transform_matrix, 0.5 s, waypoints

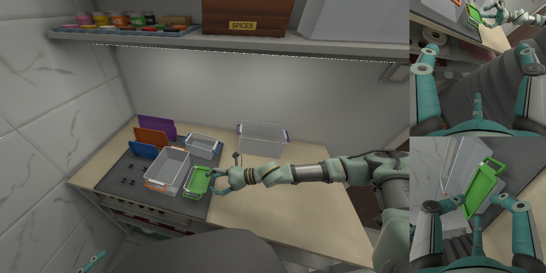R 443 -103 82, 36 78 -50, -21 -45 -86, 50, tips 0 -33 146, 29 17 147, -28 16 147. L 182 218 112, 52 -79 -32, -9 -43 90, 142, tips 0 82 147, 71 -41 147, -71 -41 147. Base. Camera 105 -14 640, 73 -12 -67, -17 -99 0
right matrix: 0.907 -0.213 0.363 0.443 -0.421 -0.455 0.785 -0.103 -0.002 -0.865 -0.502 0.082; gripper: 0.050; thumb: 0.000 -0.033 0.146; index: 0.029 0.017 0.147; middle: -0.028 0.016 0.147
left matrix: 0.849 -0.092 0.520 0.182 0.437 -0.430 -0.790 0.218 0.297 0.898 -0.324 0.112; gripper: 0.142; thumb: 0.000 0.082 0.147; index: 0.071 -0.041 0.147; middle: -0.071 -0.041 0.147
base: 0.000 0.000 0.000

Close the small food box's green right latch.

right matrix: 0.908 -0.214 0.361 0.454 -0.420 -0.454 0.786 -0.079 -0.004 -0.865 -0.502 0.082; gripper: 0.051; thumb: 0.000 -0.034 0.146; index: 0.029 0.017 0.146
left matrix: 0.849 -0.092 0.520 0.182 0.438 -0.428 -0.791 0.218 0.295 0.899 -0.323 0.112
